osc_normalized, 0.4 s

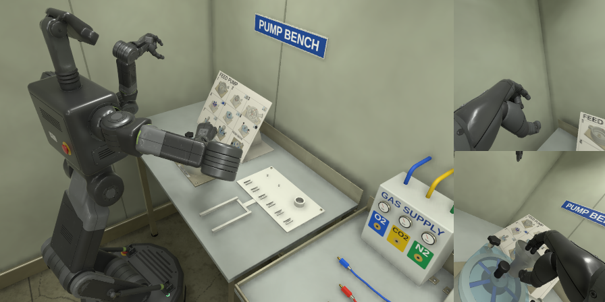R 398 -174 152, 53 34 -77, 65 43 63, 44, tips 15 17 124, 24 77 125, 6 76 125, -10 40 66, -21 39 59. L 468 159 429, 77 0 -64, -49 -64 -59, 34, tips 15 -13 124, 15 -81 126, 6 -43 74, -10 -41 66, -21 -39 60. Base. Camera -375 -1004 910, 60 55 -59, 68 -74 0

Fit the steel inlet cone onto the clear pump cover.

[-0.042, -0.022, 0.082, 0.000, 0.000, 0.000, 0.08, 0.000, 0.000, 0.000, 0.000, 0.000, 0.000, 0.000, 0.000, 0.000, 0.000, 0.000, 0.000, 0.000, 0.000, 0.000, 0.000, 0.000, 0.000, 0.000, 0.000, 0.000, 0.30, 0.000, 0.000, 0.000, 0.000, 0.000, 0.000, 0.000, 0.000, 0.000, 0.000, 0.000, 0.000, 0.000, 0.000, 0.000, 0.000, 0.000, 0.000]
